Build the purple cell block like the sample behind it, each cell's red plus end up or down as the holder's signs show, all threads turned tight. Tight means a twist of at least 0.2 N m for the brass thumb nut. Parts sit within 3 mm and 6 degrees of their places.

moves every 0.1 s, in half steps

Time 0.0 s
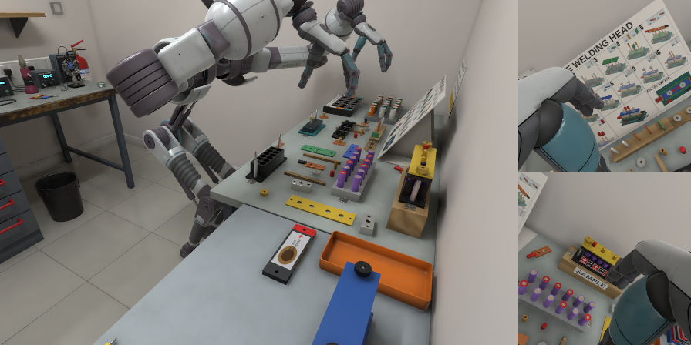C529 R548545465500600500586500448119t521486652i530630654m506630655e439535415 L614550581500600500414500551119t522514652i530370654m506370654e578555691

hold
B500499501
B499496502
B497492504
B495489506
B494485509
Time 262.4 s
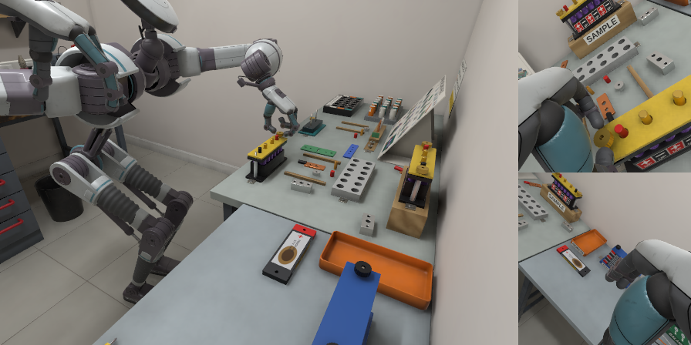C529 R425531376501600500598499481119t521486652i530630654m506630655e302535381 L521598501500600500412500548016t524468633i526417635m509445593e508545630

hold
hold
L483500499t500497500i500502500
L471500494i500503499m500500499
L484500482t501494499i501506498m500500496
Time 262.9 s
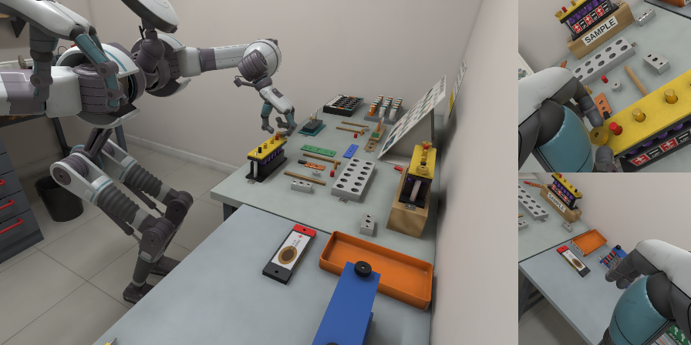C529 R425530376501600500598499481119t521486652i530630654m506630655e302535381 L518598500500600500412500548015t524465633i525414636m509445592e508545630

L502502473t501492497i502512495
L520502483t501492497i502512495m500500496
L534500500i501506498m500500496
L536500525t499506502i499493504m500500504e484496528
L534502544t495505502
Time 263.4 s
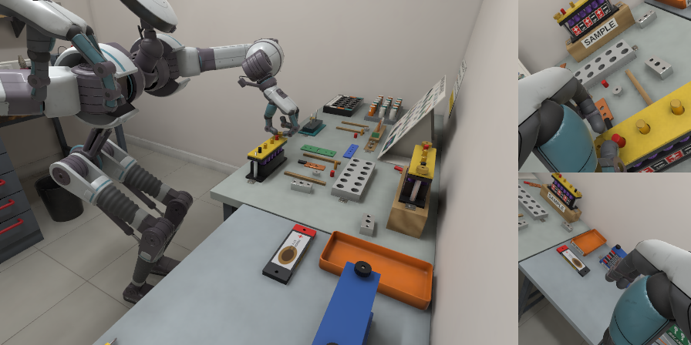C529 R424530375501600500598499481119t521486652i530630654m506630655e302535382 L522597499500600500413500549012t534466633i527423634m509446590e509545628

L523506553t493504502
L509508549t489498499
L484508523t495498499
L464500496t499498499
L462498474
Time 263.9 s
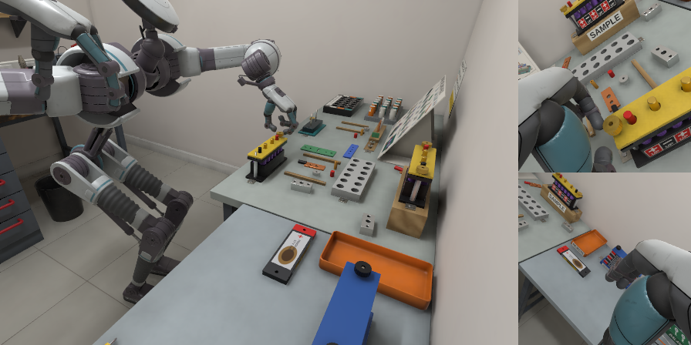C529 R425530376501600500598499481119t521486652i530630654m506630655e302535382 L520598506500600500412500548015t523466633i526417636m509445593e505546636

L471498460t502499500e526490454
L484502453i501505498e528488448
L500502459i502510497
L521500478i501507497
L534500502i500501499
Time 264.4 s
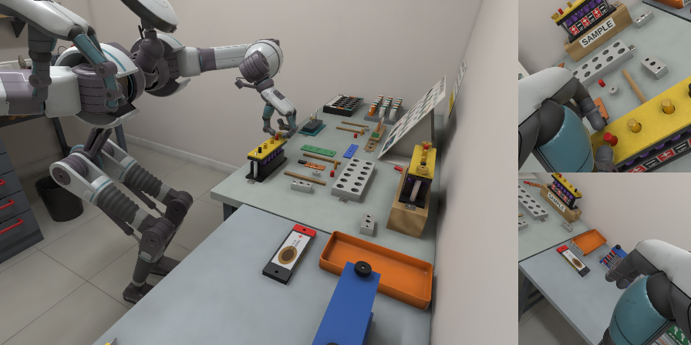C529 R425530375501600500598499481119t521486652i530630654m506630655e302535382 L520598497500600500413500549012t524465633i526421634m509445593e510544626

L536500525
L531500541i500498501
L520504548t494495498i500499501
L504506542t494494497e474500544
L479504522t498497499e486494520
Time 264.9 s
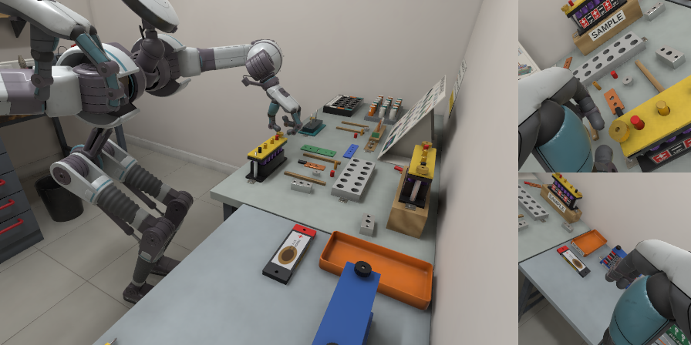C529 R426530376501600500598499481119t521486652i530630654m506630655e302535382 L524598507500600500412500548012t523464633i526419635m509445593e505546635

L463498498t500499500
L464498475t501501501
L474500460
L486504452
L499504457i501509498e523492457
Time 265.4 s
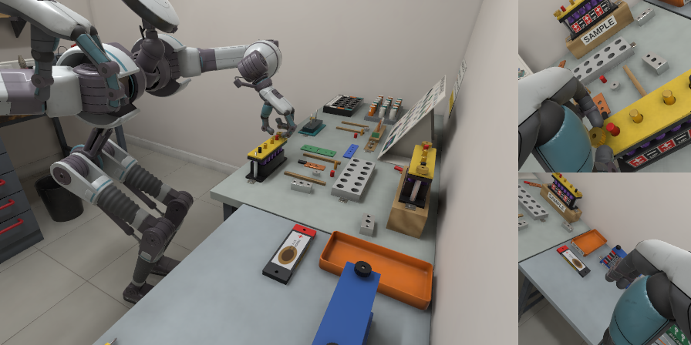C529 R425531376500600500598500481119t521486652i530630654m506630655e302535382 L518598499500600500412500548013t524465634i526417636m509445593e509545629

L519500480i501507498
L534498502i500502499
L536500525i500499500
L531502541t498498499
L520504548t495495498
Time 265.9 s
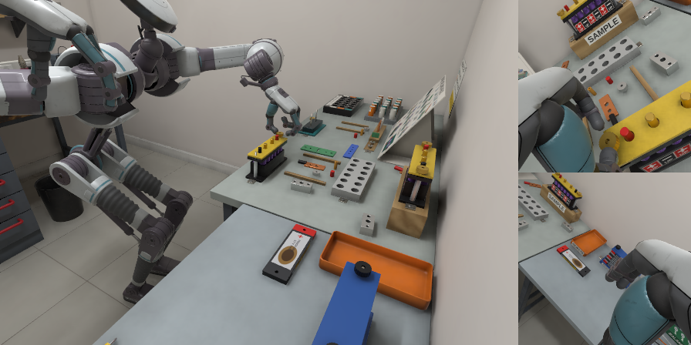C529 R424530376501600500598499481119t521486652i530630654m506630655e302535382 L524598503500600500413500548015t526468635i526419635m509445593e508545631

L504506542t495494497
L479504519t498498499
L463500498t501500500e501490496
L464498475t501501500
L474500460
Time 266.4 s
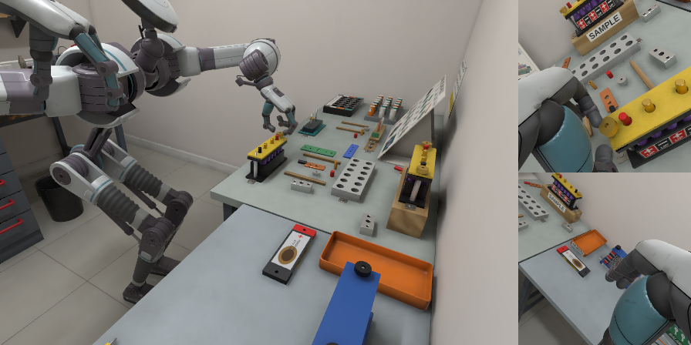C529 R425530376501600500598499481119t521486652i530630654m506630655e302535381 L519598504500600500412500548016t524464633i525412637m509445593e506545634

L486502452
L499502457i501509497
L519498480i501507498
L534498502i500501500
L536500525e485500527
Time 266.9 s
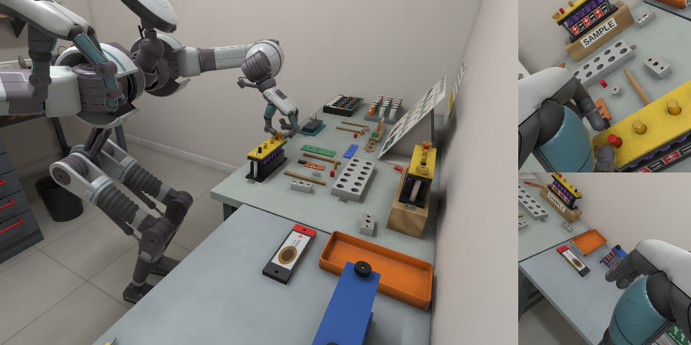C529 R425530376501600500598499481119t521486652i530630654m506630655e302535382 L522598498500600500413500549015t528468634i526420635m509445593e510545626

L531502541t498498500e476496545
L522506549t494496499i500499500
L505508544t494495498
L481506520t498498499
L464498496
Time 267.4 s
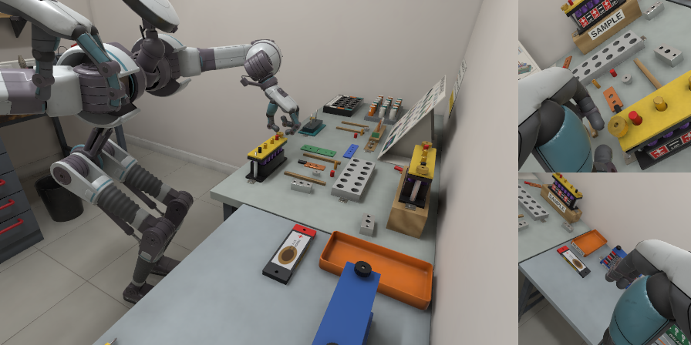C529 R426530376501600500598499481119t521486652i530630654m506630655e302535382 L522599507500600499413500548012t523464633i526419635m509445593e504546636

L462498474t501501500
L471500460
L486502452e529494446
L500502459i501510497e523492454
L519498480i501507498e509496479
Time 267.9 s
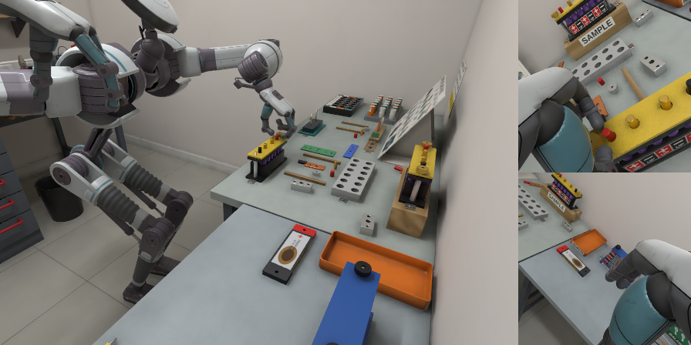C529 R425531375501600500598499481119t521486652i530630654m506630655e302535381 L518598497500600500413500548013t524465633i526420635m509445593e510545626

L534498502i500501500e496500507
L536502525e485504527
L531502541t498498500i500498501e476504548
L522506549t494496499
L505508544t493495498
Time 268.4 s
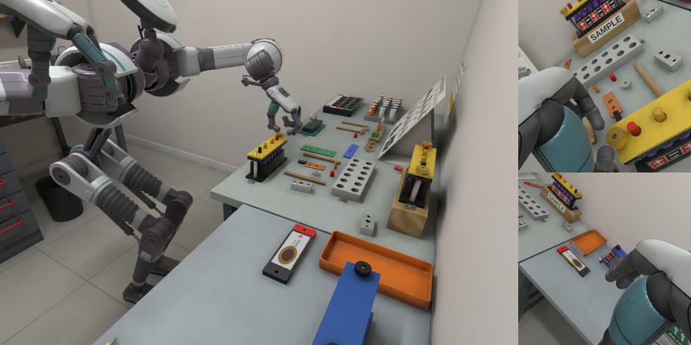C529 R425530376501600500598499481119t521486652i530630654m506630655e302535382 L524598505500600500412500548013t525465633i526419635m509445593e506545633

L479506522t498498499
L463498498
L464498475
L474500460e526488454
L486502452e529490443
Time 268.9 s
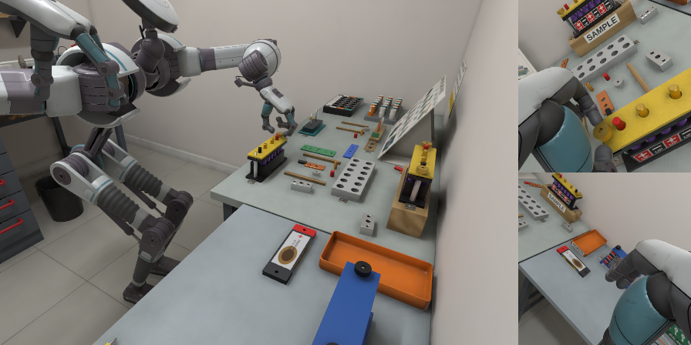C529 R425530376501600500598499481119t521486652i530630654m506630655e302535382 L518598501500600500412500548015t523464633i525412637m509445593e507545632

L499502457i502509497
L519500480i501507497
L534498502i500502499
L536500525t501500501i500499501
L532502542t498498500
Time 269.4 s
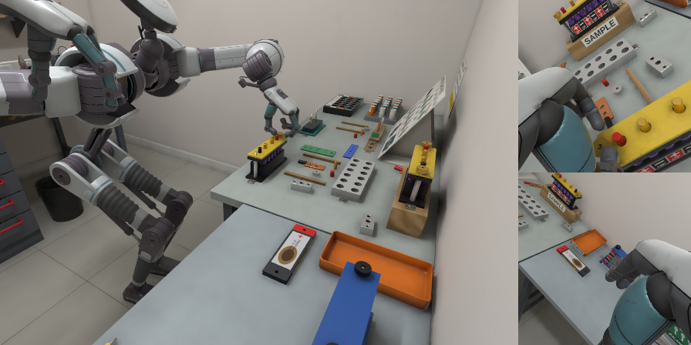C529 R424530376501600500598499481119t521486652i530630654m506630655e302535382 L522598500500600500413500549016t530469635i526420635m509445593e509545628

L522506549e471498551
L507508542t494495498e474500544
L496504523t498498499e485502524
Lt500500499i499500500
Lt501501500
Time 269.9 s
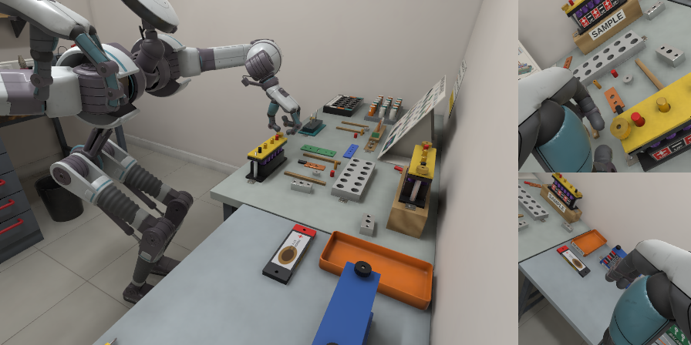C529 R425530376501600500598499481119t521486652i530630654m506630655e302535382 L524599507500600500413500549012t523464633i526419635m509445593e504546637

hold
L499500502
L483500499
L468500492
L465500473
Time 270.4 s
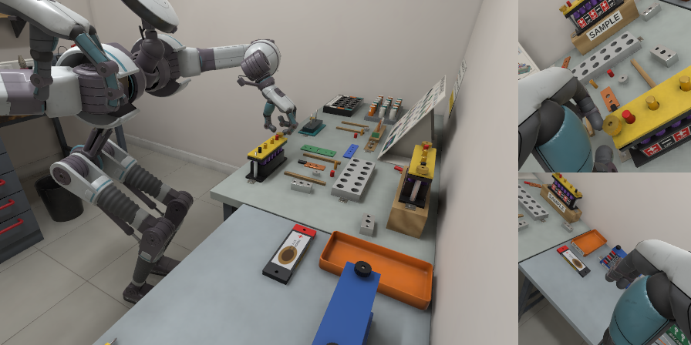C529 R425530376501600500598499481119t521486652i530630654m506630655e302535381 L520598506500600500412500548014t524465633i525417636m509445593e505546636

L474500460
L484502450i501505498e528492451
L499504457i501509497
L519500480i501507497
L534500502i500501500
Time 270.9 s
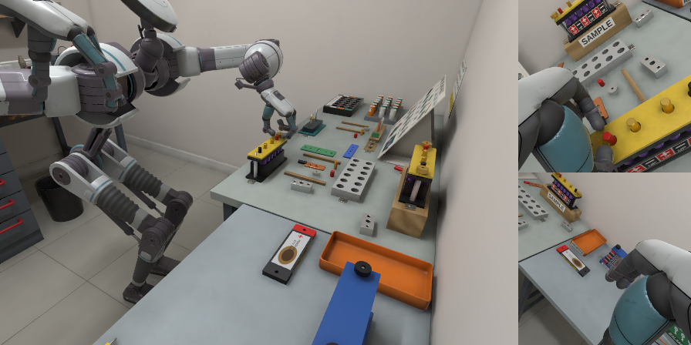C529 R425530375501600500598499481119t521486652i530630654m506630655e301535382 L520598497500600500413500549012t524465633i526421634m509445593e510545626

L536500525i500499501
L531502541
L520504548t494495498i500499500e472500549
L504508542t494494498
L479506522t498498499
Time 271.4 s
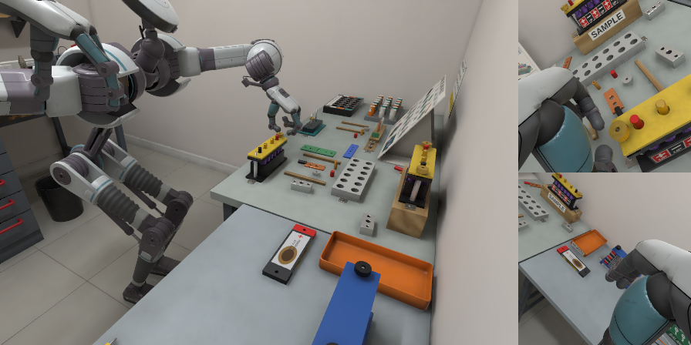C529 R426530376501600500598499481119t521486652i530630654m506630655e302535382 L524599507500600500412500548011t523464633i526419635m509445593e505545635

L463498498t501500500
L464498475t501501500
L474500460
L484504450e529492449
L499504457i501509498
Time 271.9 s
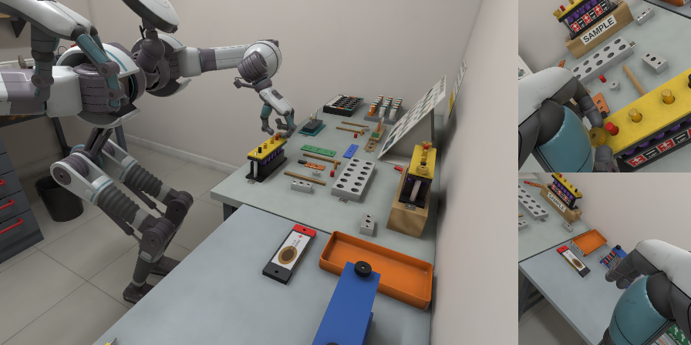C529 R425531376500600500598500481119t521486652i530630654m506630655e302535382 L518599499500600500412500548013t524465633i526417636m509445593e509545629

L519498480i501507498
L534498502i500501499
L538500526i500499500
L532502542
L520506548t494496499e472502549
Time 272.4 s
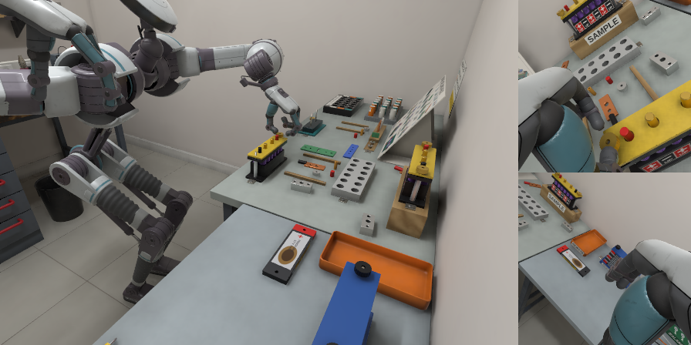C529 R424530376501600500598499481119t521486652i530630654m506630655e302535382 L524598503500600500413500548015t526467634i526419635m509445593e508546631

L505508541t494495498
L481506520t498498499
L463500498t500500499
L461498475t501501500
L472500459
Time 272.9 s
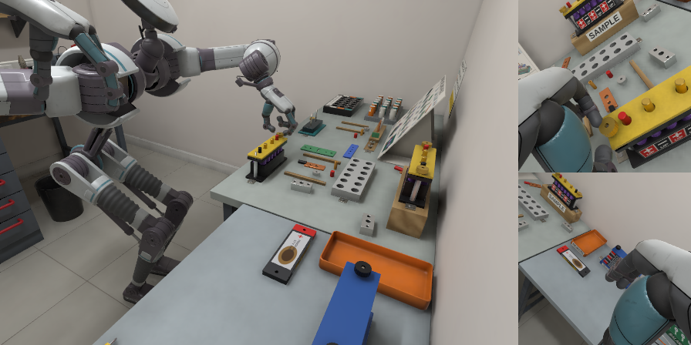C529 R425530376501600500598499481119t521486652i530630654m506630655e302535381 L519598504500600499412501548016t524465633i525411637m509445593e506546634

L486502452e529492443
L500502459i501510497e522488458
L519498480i501507498e508494484
L534500502i500501500
L536502525i500499501
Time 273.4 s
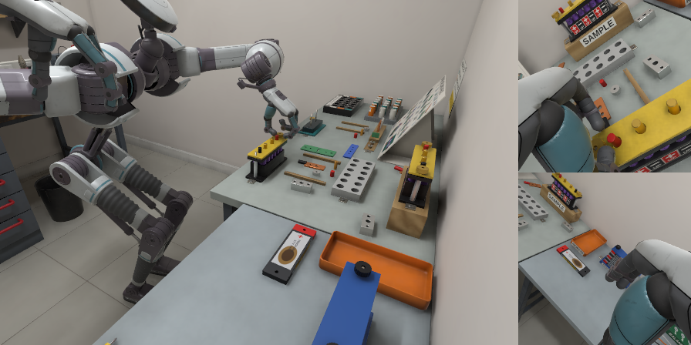C529 R425530376501600500598499481119t521486652i530630654m506630655e302535382 L521598498500600500413500549015t528468634i526420635m509445593e510545626

L531502541t498498500i500498501
L520504548t494496499
L508506543t494495498
L498506524t498498499
L495500506t500499500
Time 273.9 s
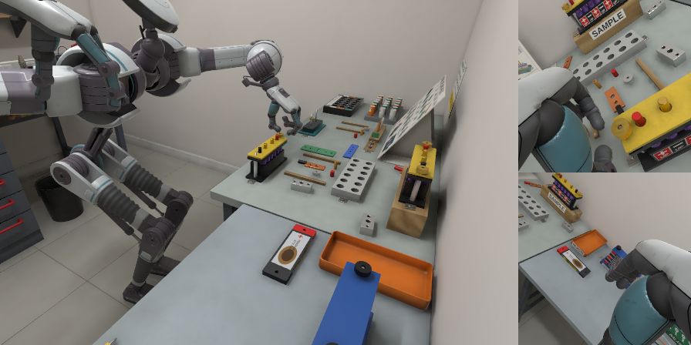C529 R425530376501600500598499481119t521486652i530630654m506630655e302535382 L524599507500600500413500548012t523464633i526419635m509445593e504546637

Lt501501500
Lt501501500
L499502502
L483502499
L468500492e506490489
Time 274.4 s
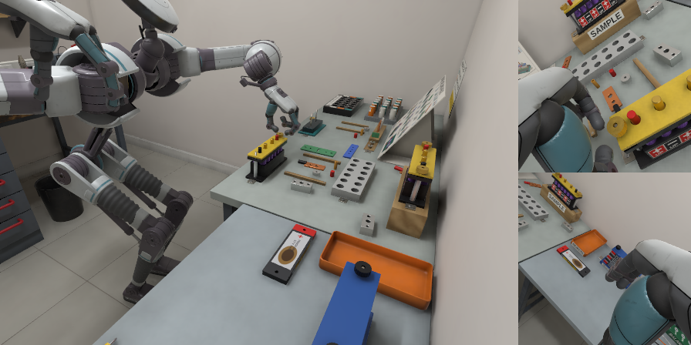C529 R425530376501600500598499481119t521486652i530630654m506630655e302535382 L521599507500600500413500549013t524465633i526419635m509445593e504546636

L465498473
L474498460
L484502450i501505498
L499502457i501509497
L519498480i501507497
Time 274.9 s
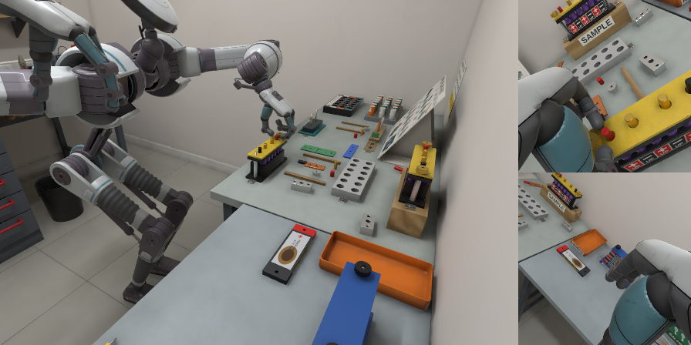C529 R425531375501600500598499481119t521486652i530630654m506630655e302535381 L518599497500600500413500548013t524465633i526419635m509445593e510545626

L534498502i500501500
L536500525e484498531
L531502541e476498545
L520504548t494496499e472502549
L504506542t494495498i500499500
